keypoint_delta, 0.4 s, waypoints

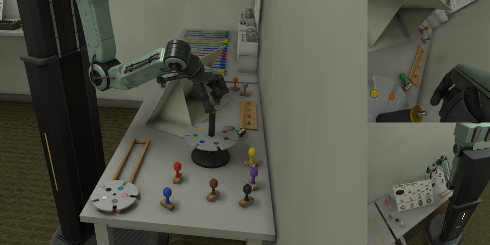R 108 525 1083, 42 90 -13, 38 -4 92, 25, tips 22 25 129, 22 87 131, 8 53 89, -13 49 79. Base. Camera 728, 0 47 88, 100 0 0

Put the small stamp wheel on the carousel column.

R500452500498500496502500504t500500500i500500500m500500500r500500500 B500500500
